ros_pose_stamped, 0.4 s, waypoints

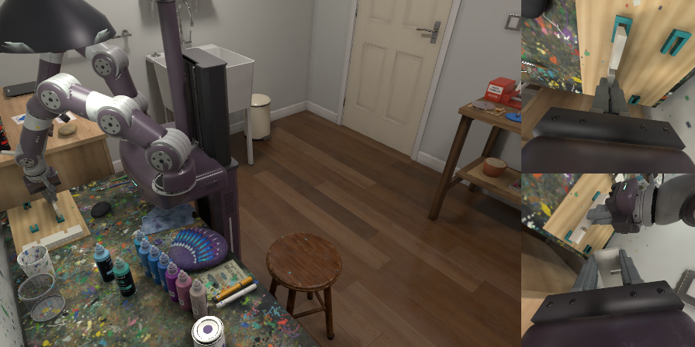R 389 -278 198, 43 54 -72, 31 67 68, 39. L 392 -185 62, -4 -29 -96, 100 5 -6, 8. Base. Camera 323 1054 829, -46 -69 -56, -83 55 0
right_pose: {position: {x: 0.3890, y: -0.2777, z: 0.1982}, orientation: {x: 0.227, y: 0.900, z: 0.339, w: 0.153}}
right_gripper: {position: 0.0393}
left_pose: {position: {x: 0.3921, y: -0.1846, z: 0.0623}, orientation: {x: 0.679, y: 0.719, z: -0.121, w: 0.085}}
left_gripper: {position: 0.0080}
base: {forward: 0.0000, left: 0.0000, turn_left: 0.000}

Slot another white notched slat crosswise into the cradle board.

right_pose: {position: {x: 0.3887, y: -0.2777, z: 0.1984}, orientation: {x: 0.227, y: 0.900, z: 0.339, w: 0.154}}
right_gripper: {position: 0.0331}
left_pose: {position: {x: 0.3924, y: -0.1833, z: 0.0578}, orientation: {x: 0.681, y: 0.715, z: -0.131, w: 0.093}}
left_gripper: {position: 0.0000}
